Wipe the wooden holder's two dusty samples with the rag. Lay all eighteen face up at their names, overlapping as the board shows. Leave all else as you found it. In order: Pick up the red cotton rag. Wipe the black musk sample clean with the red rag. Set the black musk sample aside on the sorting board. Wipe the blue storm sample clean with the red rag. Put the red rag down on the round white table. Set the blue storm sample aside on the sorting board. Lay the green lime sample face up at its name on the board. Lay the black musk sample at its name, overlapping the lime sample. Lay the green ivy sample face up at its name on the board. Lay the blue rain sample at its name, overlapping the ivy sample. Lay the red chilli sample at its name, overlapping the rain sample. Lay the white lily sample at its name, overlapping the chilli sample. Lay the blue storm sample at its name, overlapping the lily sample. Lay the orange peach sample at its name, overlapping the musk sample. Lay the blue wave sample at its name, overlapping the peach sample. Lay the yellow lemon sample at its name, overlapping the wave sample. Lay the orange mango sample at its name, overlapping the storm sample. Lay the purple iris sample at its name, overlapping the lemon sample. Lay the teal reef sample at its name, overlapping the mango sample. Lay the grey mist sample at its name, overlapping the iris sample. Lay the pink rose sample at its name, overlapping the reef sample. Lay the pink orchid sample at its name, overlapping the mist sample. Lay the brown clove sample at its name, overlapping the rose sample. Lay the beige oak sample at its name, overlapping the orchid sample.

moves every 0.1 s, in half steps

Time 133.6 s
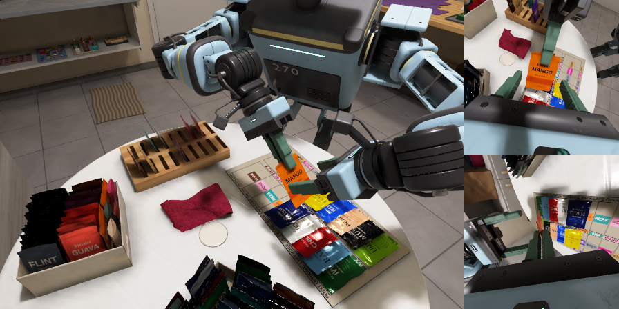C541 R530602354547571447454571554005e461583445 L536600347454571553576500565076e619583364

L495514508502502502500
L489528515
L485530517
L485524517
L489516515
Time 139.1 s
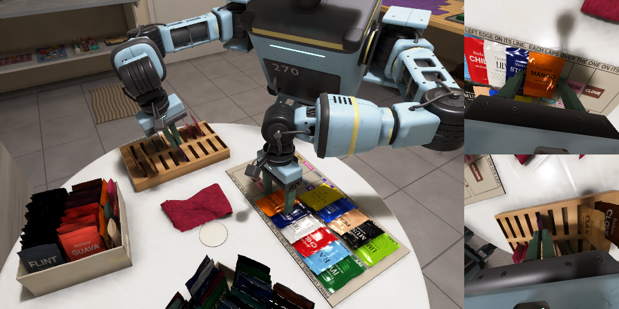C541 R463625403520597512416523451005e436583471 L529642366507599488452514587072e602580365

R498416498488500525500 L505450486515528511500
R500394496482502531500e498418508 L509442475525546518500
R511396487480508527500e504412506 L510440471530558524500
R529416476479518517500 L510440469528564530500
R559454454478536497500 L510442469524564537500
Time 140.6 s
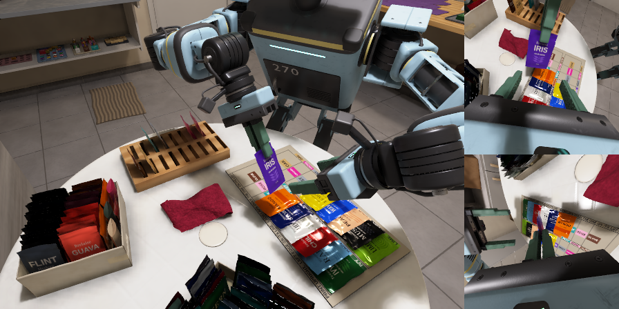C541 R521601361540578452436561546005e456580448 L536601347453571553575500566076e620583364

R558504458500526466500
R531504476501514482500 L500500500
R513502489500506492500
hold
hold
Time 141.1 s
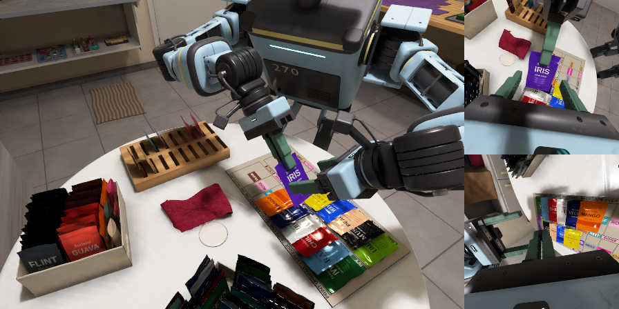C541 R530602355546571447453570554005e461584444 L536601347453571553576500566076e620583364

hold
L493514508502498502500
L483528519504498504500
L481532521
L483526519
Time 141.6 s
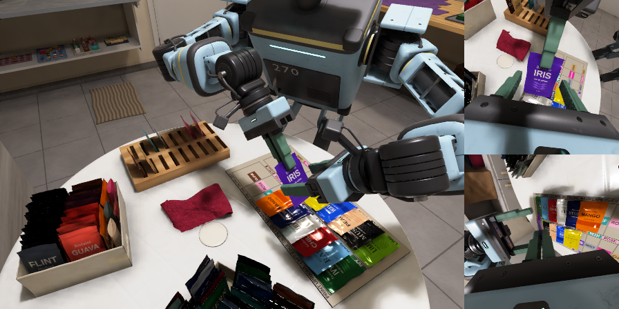C541 R530602355546571447453570554005e461584444 L533605350452569554575500566076e621586364

R500500500 L489516513
L494508506
hold
L498502502
L500500500500500500484
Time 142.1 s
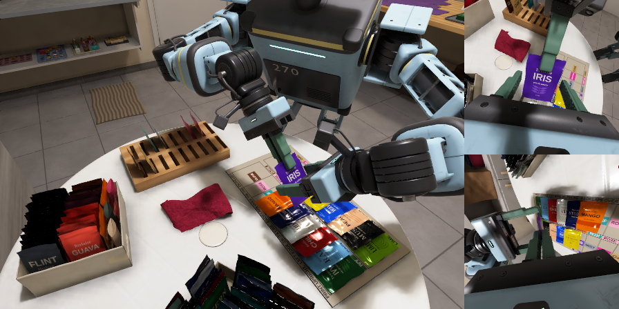C541 R530602355546571447453570554005e461584444 L532608352452569554575500566076e620587364

L500500500
hold
hold
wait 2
R500500500500500500514
hold
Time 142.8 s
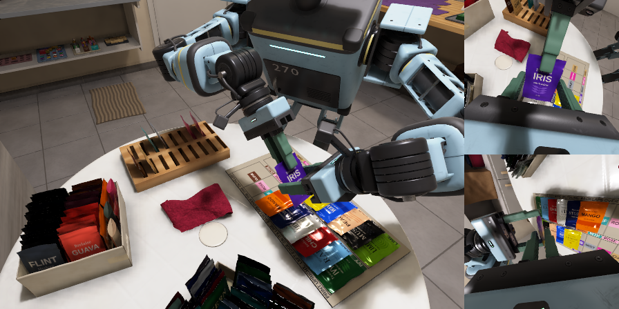C541 R530602355546571447453570554013e461584444 L532608352452569554575500566063e620588364

hold
hold
R496494506 L502502498
R487480517 L506508494
R464476532500494506500 L512518497500494492500
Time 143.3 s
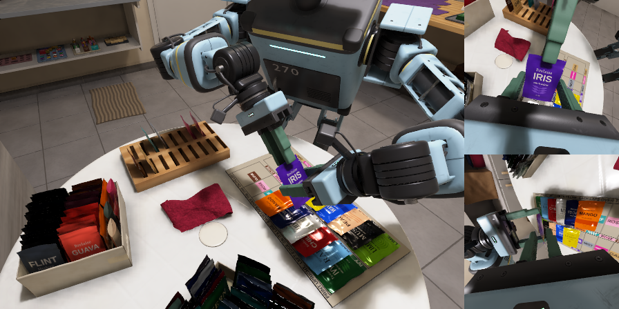C541 R529600356546571447453570554019e460584445 L532608351452569554575500566063e621588364

R435484548501482516500e452484539 L519528509499484478500
R411502560501472524500e445484547 L523536523496472464500
R398516564504464530500 L526540534493460454500
R394528567506458530500 L529542542491454450500e532476502
R392530567506454530500 L529542544489450451500e526474502
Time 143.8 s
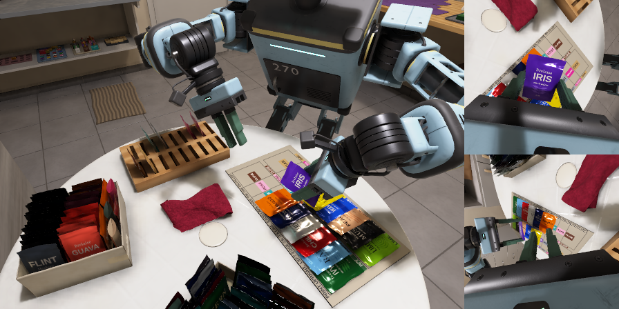C541 R502602374541583462423553535019e446581458 L539619360467588535544481588063e629585365

R390530567506452528500 L529540544487446455500e514478501
R390530567508452526500 L529540544485444457500e506480500
R390530569509452523500 L531538544481442459500
R390528567509450521500 L531538542478442463500
R390526567509448519500e478496537 L529536542476442469500
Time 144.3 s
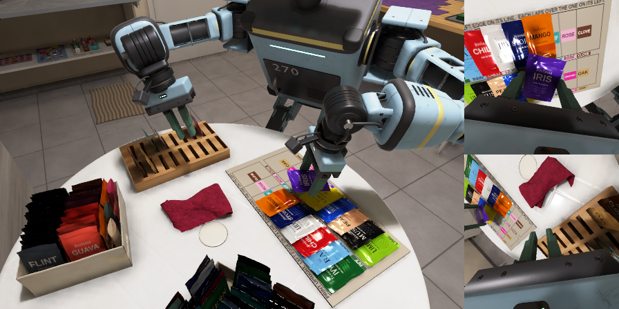C541 R471610392533593485406533497019e436582471 L547630372491599506486492599063e630579365

R390528567511448517500e480492537 L529534540474444474500
R390526567513450513500e484494533 L524528535477450477500
R394526565513452511500e488500525 L518522527481462485500
R405524558511456509500e489498521 L513514517487474491500
R427520547508464505500e491484517 L507506510494488494500
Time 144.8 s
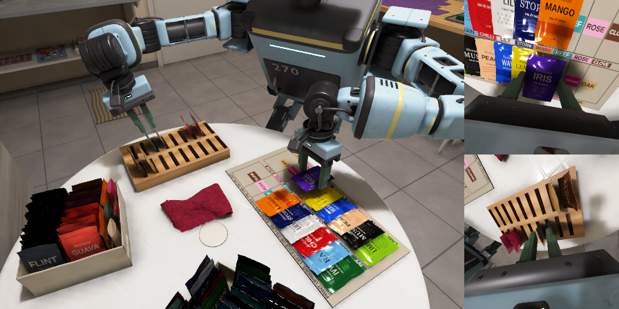C541 R443617409524597508412525459019e432581479 L552636379507599488452514587063e623578364

R452510529506476504500e495478510 L502502504498496498500
R475504514504488502500
R490502505502496502500
hold
hold
R500500500500500500500
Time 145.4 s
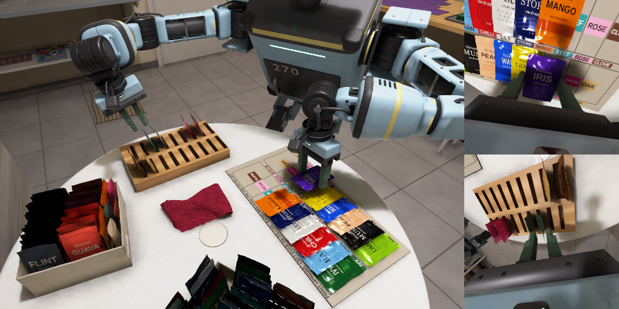C541 R438617412522597512416525452019e431578481 L552637380507599488451514586063e622579364

hold
hold
R504510502 L498510500
R508522504 L498522500
R508530505502498500500 L500526500
R506532506 L502524498498498500500
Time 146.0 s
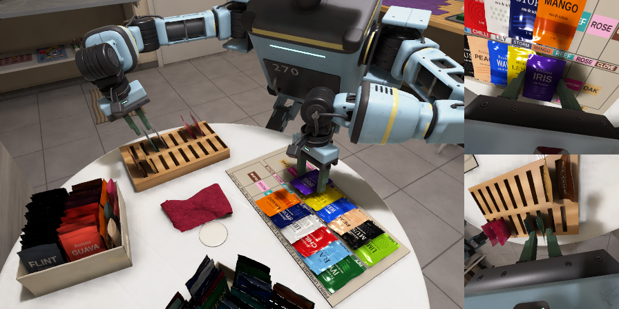C541 R439622413522597513416526451019e431580482 L552641379507599488451514586063e622581364

R506528504500500500500 L502518498
R506522502500502500487 L500510500500500500510
R504514502500500500500 L500502500500502500509
hold
R500502500
R500498500 L500498500
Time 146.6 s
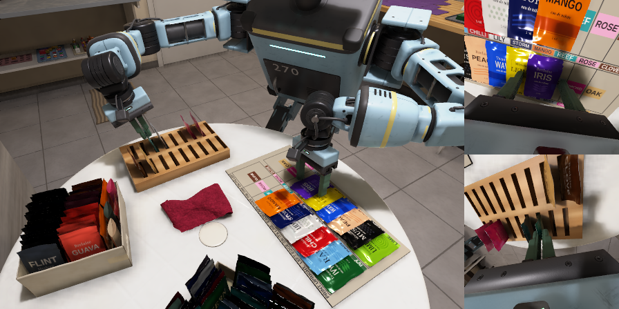C541 R440626413522597513416525451005e430582483 L552643379507599487451515586072e622582364

R500480500496500506500 L498484498502502500500
R498452500491500515500 L496466492506508504504
R496418498486500525500e495454514 L489452477517528511500
R500396496482502531500e497442512 L480444461525548518500
R511396487482506527500e500448508 L473440452530560524500
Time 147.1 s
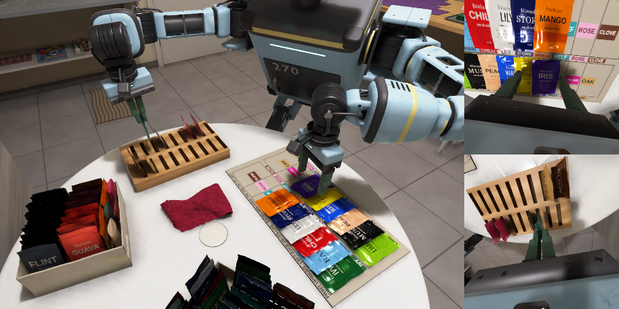C541 R440610412505600503413505450005e429574486 L550633374498600498469501595076e627578365

R525416478481512519500e506448496 L473442450528564530500
R556448461482526503500e511458483 L471440448524564537500
R587480443481538487500e516482465 L473440448523564541500
R602498432483542477500e518498459 L473440446519562543500
R606500429482544473500e519510455 L471440446515560547500
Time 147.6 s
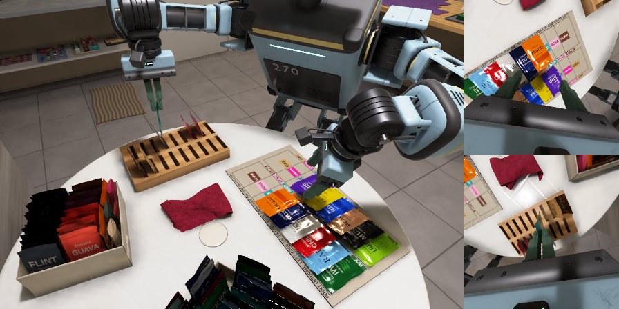C541 R458598401504599485403500475005e433566479 L542616360473592530532479592076e630580365

R606502431484546471500e523522446 L471440450511556551500
R608504431486544469500 L475442451509552552500
R606504429488544467500 L479452459505542544500
R604504429490544465500 L484462469502528536500
R606508431492542462500e533518452 L491480483501516522500
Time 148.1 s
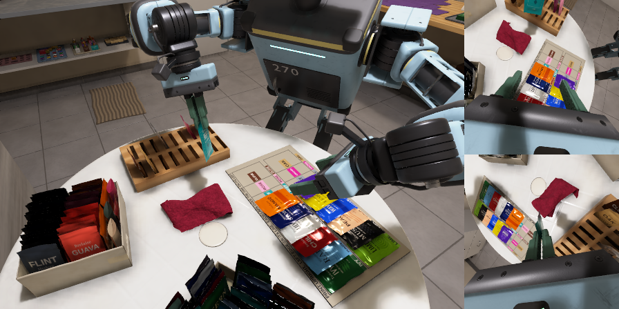C541 R487598382522592468405528515005e440571464 L536602348455573552573497568076e621582364

R606508431492542462500 L497492490501508510500
R604508431494540462500
R604510431496538460500
R602508432498536460500
R594508436500534462500e549524455 L500500500
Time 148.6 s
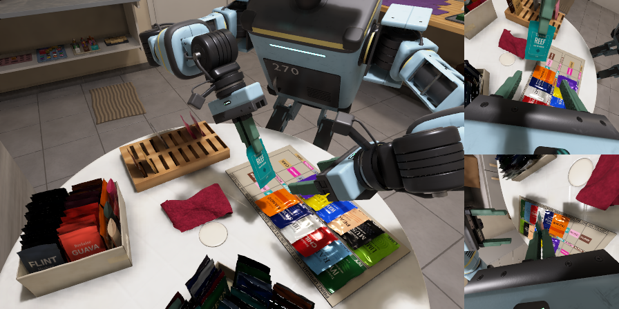C541 R514600365538580455429557542005e453578451 L536601347454571554576500565076e619582364

R575506449500528468500e540518467
R556506462499520476500e531516476
R531502478499510486500
R511502491500504494500
hold
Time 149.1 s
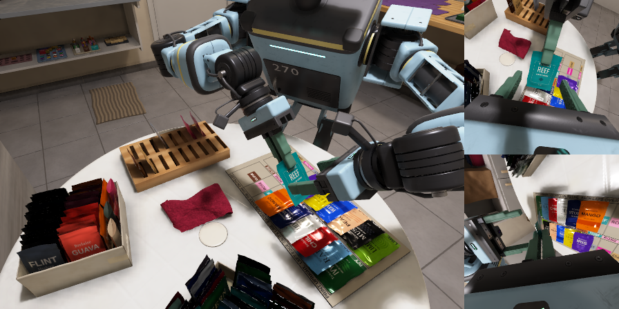C541 R530601355547571447453571553005e460581445 L536601347454571554576500565076e619582364

R500502500
hold
hold
hold
L495512510500500502500
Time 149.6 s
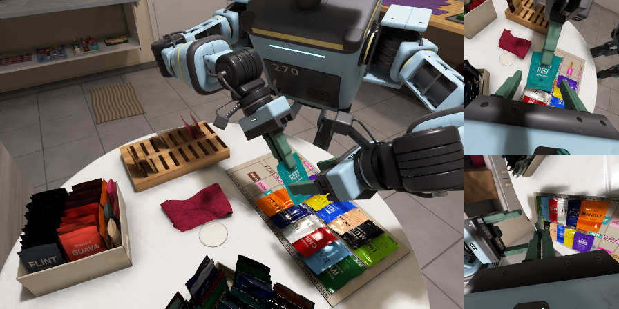C541 R530602355547571447454571553005e460582445 L536601347454571554576500565076e619582364

L489524521
L485528523500502502500
L485524519
L489516513
L494508506
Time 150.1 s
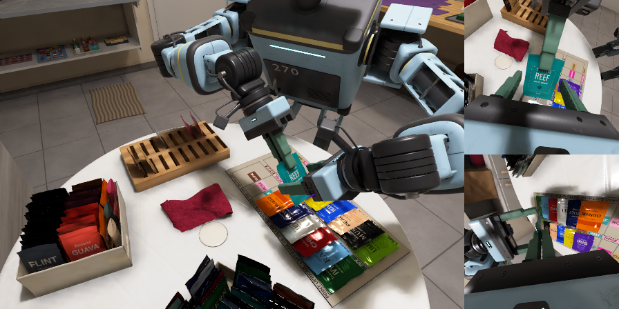C541 R530602355547571447453571553005e460582445 L532607352453570554576501565076e620586364

L498504502
hold
hold
L500500500500500500484
hold
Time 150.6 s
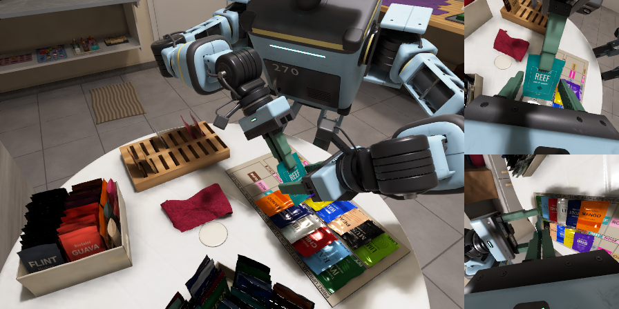C541 R530602355547571447453571553005e460582445 L532607352453570554576501565070e620587364

hold
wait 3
R500500500500500500514
hold
hold
hold
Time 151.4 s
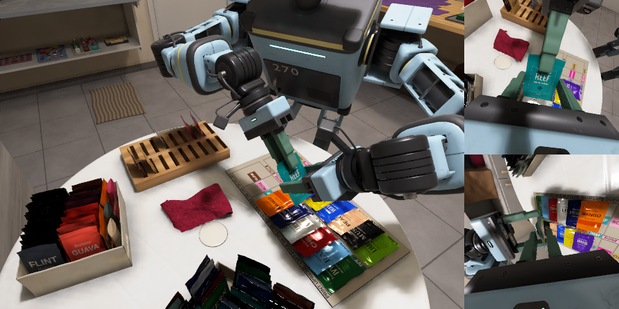C541 R530602355547571447453571553019e460582445 L532607352453570554576501565063e620587364

R494492504 L502502498
R487480515 L504508494e504494500
R466476532500494506500 L504518498498492492500
R441484550501484516500 L502528506497482478500
R418498563501472524500 L495536518496472464500
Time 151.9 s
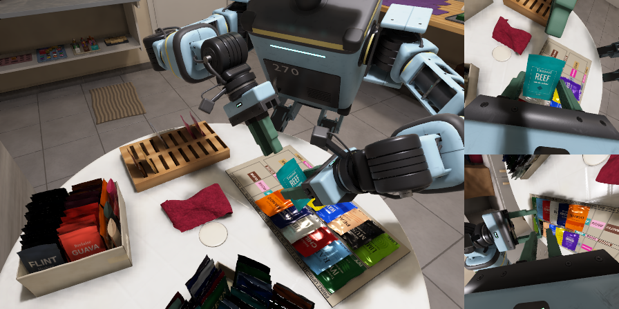C541 R522598361545573449447568551019e454580449 L533611352455574550572496570063e622586364

R406518570504462530500e447492551 L490540529495460454500
R400528572506458532500e449494555 L486542535491452452500
R398530572506456530500e455498553 L486544537489448453500
R396532575508452528500e459504553 L486542537485444455500
R398530572510450525500e467502546 L484540537483444459500
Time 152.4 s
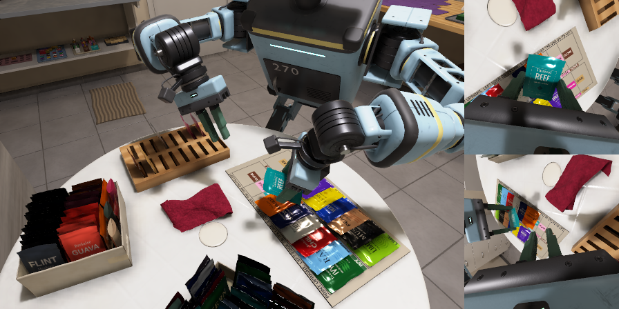C541 R495604381539587469415547525019e440579464 L529623361474593526528481594063e618580364

R398528572509450523500e469500548 L486540537482442461500
R398528572509450521500e473502546 L486538537478440465500
R396530575509448519500e475500546 L486538537476440469500
R396528573511448517500 L486536535474442474500
R398526572513450513500 L490530529475450480500
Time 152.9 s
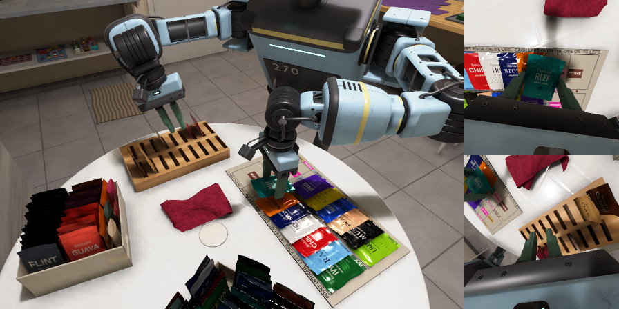C541 R464612402529596496406528480019e433579477 L525634372500600495466505594063e603575365

R402526570513450511500 L491522523479462487500
R414522561511456509500 L495514514488474493500
R433518546508466505500e491494521 L498506506494486496500
R456512531506476504500e493482516 L500502502
R477504515504488502500e496482508
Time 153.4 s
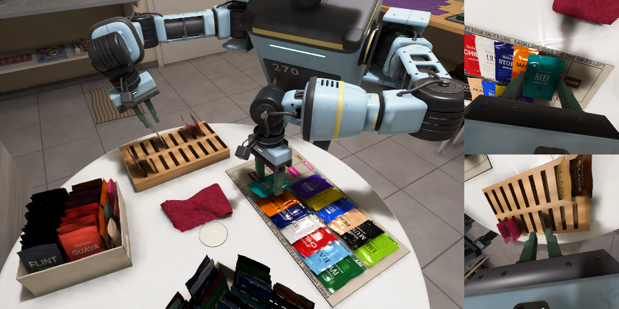C541 R445617415522597512416525452019e429578485 L524637375507599487451515586063e596575366

R492502504e500492500
Re500494500
hold
hold
R500498500
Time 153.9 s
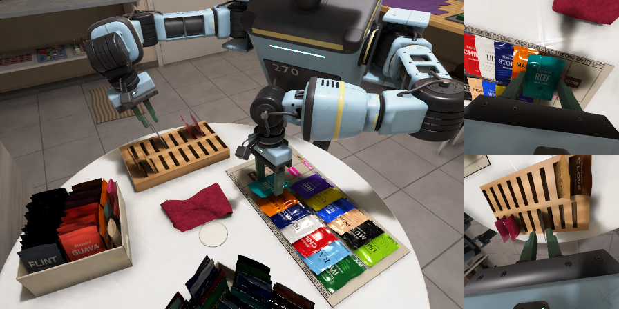C541 R445617416522597513416526452019e429577485 L524637375507599487451514586063e596575366

hold
hold
R504510500500498500500 L498510504500500498500
R506520502 L498520506
R506530504 L500526504
R506532504 L502524500
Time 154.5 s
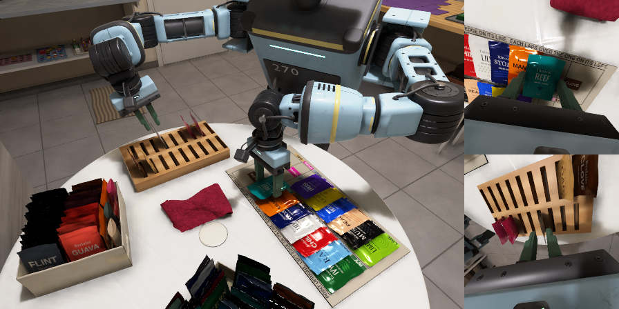C541 R446621416522597513416525451019e429579485 L524640375508599487451515586063e595577366

R506528504 L502518498
R506524504500500500487 L500510498500500500510
R502514502 L500504498500500500509
R500506500
R500502500
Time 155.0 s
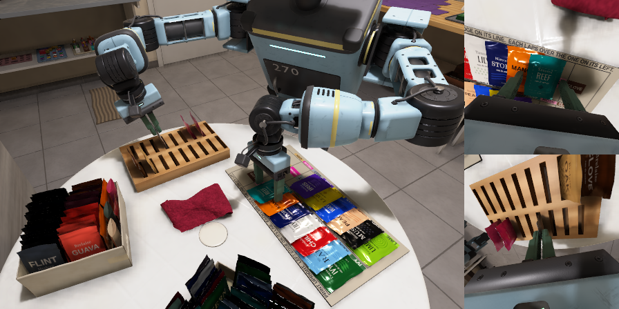C541 R447626417522597513416525451005e429581486 L524643375508599487451515586072e595578366

R500498500500500502500 L500500500
R500480500496500508500 L500486498502504500500
R500454498493500514500 L502468494506510504504
R498420498487500523500 L509450479515528511500e542480491
R500398496482500529500 L514442467525546518500e565486488
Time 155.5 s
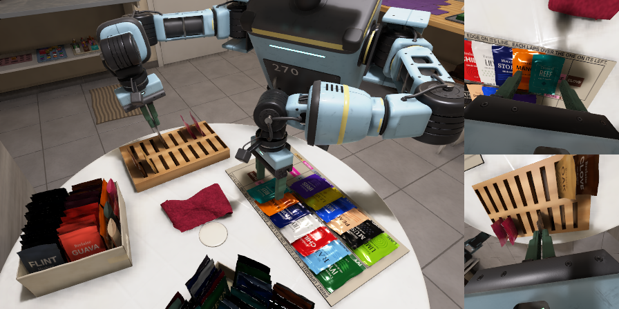C541 R446616416511599507414513451005e429576487 L525636373503600493460508591076e599576365

R509396489480504527500 L518440459530558524500e573496489
R521412481481512521500 L517440455528564530500e572506494
R550446459482526505500 L515440455526564536500e560510496
R578478439481536487500 L517440455522564539500
R594498430483542477500e519502451 L519440453519562543500
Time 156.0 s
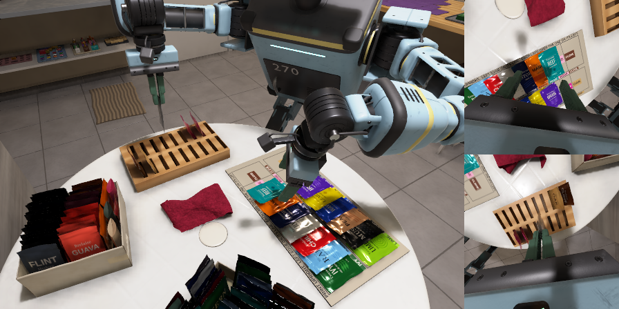C541 R455597410498600490407495463005e431567483 L529621362480596520513482598076e617577364

R598500426484546473500e523500448 L519438455515560547500
R600502426486546471500 L517440455511558551500
R600504426486544469500 L515442457509552552500
R600506426488544467500 L514452465507540544500
R600506426490544465500e533516446 L511464475504530534500
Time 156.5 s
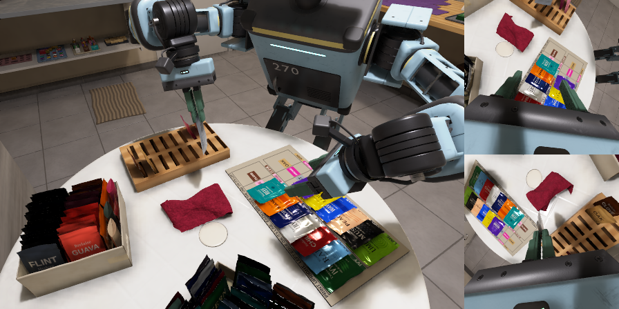C541 R482598390517595473402518503005e439570468 L534605350458577548567491574076e620581364

R600508426490544465500e535518448 L507478486501518520500
R598510426492542462500e537524450 L504492494500508508500
R598508426494540460500e541526449 L500496498
R598510426496540460500e545528451
R596510428498538460500e549528451
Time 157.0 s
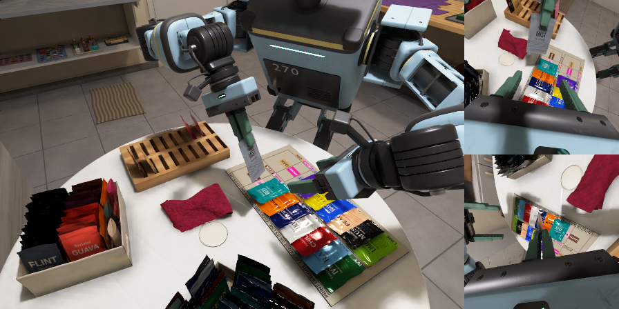C541 R513600368536582456426554540005e450576453 L536600347454571554576499565076e619582364

R588508434498532462500
R569508448500526468500
R550504461499518476500
R529504478499510486500
R511502489500506494500
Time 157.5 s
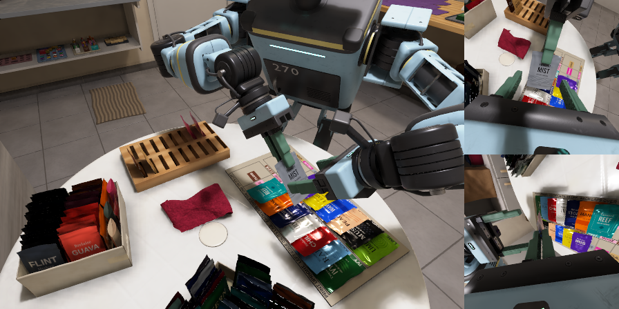C541 R530602356546572448452570553005e460582445 L536600347455571554576499565076e619582364

hold
hold
hold
hold
L496514508500500504500
L493528516500500506500
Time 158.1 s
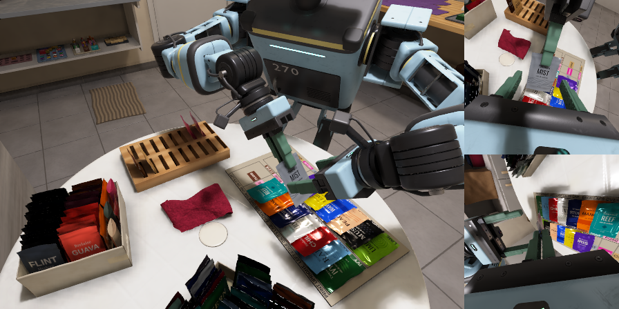C541 R530602355546571447454571554005e460582445 L535602348454571554576500565076e620583364

L489530519
L485524517
L489516513
L495510508
hold
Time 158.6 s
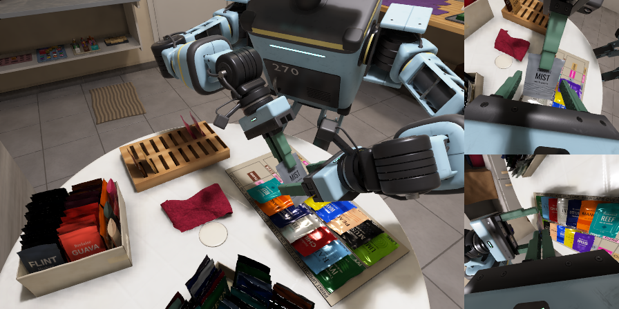C541 R530602355546571447454571554005e460582445 L533607352453570554576501565076e621587364

L500502500
L500500500500500500484
hold
hold
L500500500
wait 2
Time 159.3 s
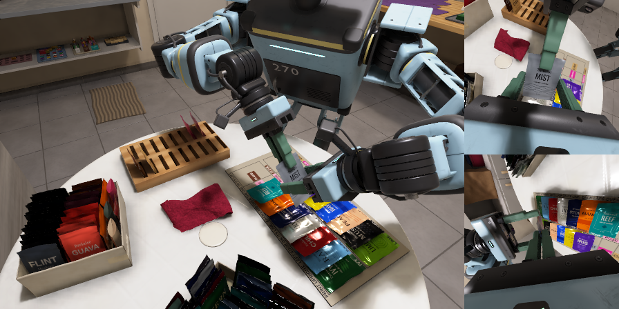C541 R530602355546571447454571554005e460582445 L532608352453570554576501565063e621587364

R500500500500500500514
hold
hold
hold
R496494504 L502502498
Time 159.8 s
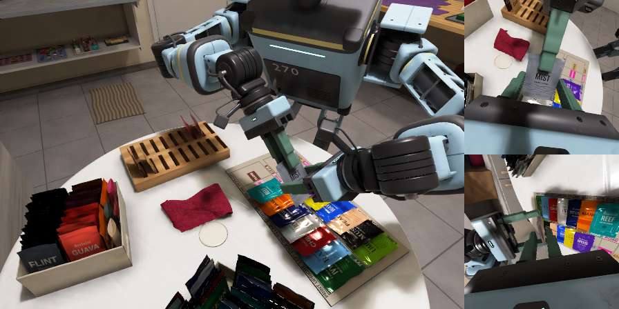C541 R530602355546571447454571554019e460582445 L533608352453570554576501565063e621587364

R489482513 L506508494
R474478532500494504500 L510518499500494492500e510494499
R457482555501484514500 L513528513499484478500
R442496574501474522500e449482543 L516534529496472466500
R435516584504464530500e449486547 L519542547493460454500
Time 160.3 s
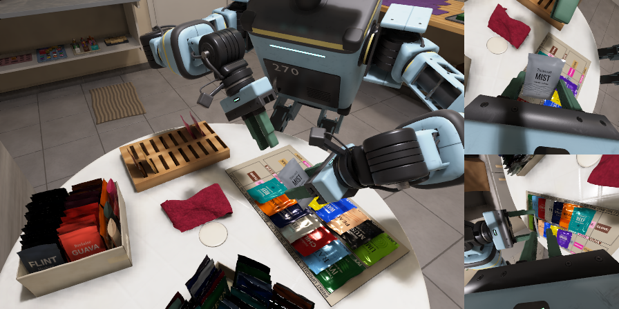C541 R521598366545575452442565548019e451579452 L535614355458577547567491574063e625585365

R429528591506456532500e449494553 L521542555491452450500
R430530595506452532500 L520540557489448453500
R428530595506450530500 L520542559487446455500
R428530593508450528500 L520540557485444459500
R428532595510448525500 L520538557482442461500
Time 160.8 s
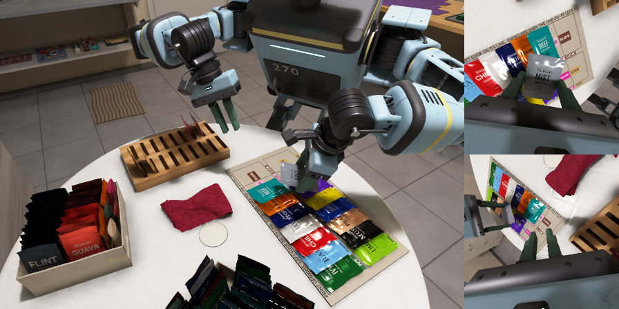C541 R499606394536590476409540513019e439579467 L541626372481596518510484598063e629580365

R428530595511448521500e466500558 L522538557478440465500
R428528595511448519500e470498558 L521536555476440469500
R428528595511446517500e472504560 L519534553474442474500
R430528593513446513500e475506558 L517530547477450479500
R433526588515448509500e481506551 L512522535481462485500
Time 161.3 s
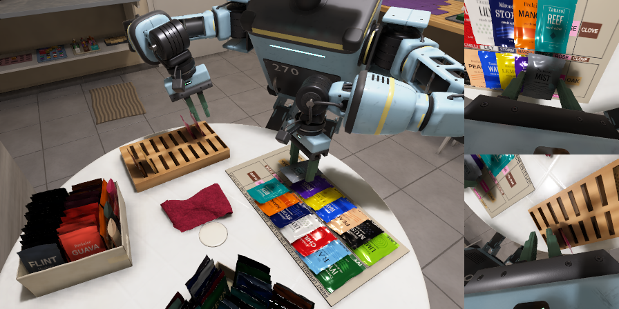C541 R479614419527596501408526470019e430580483 L546635386503600491459509591063e618577364

R443522576512456507500e485506547 L509514521487474491500
R456518559510466505500e490504535 L505508512494486496500
R472512538508478504500
R487506517504488502500
R494502506
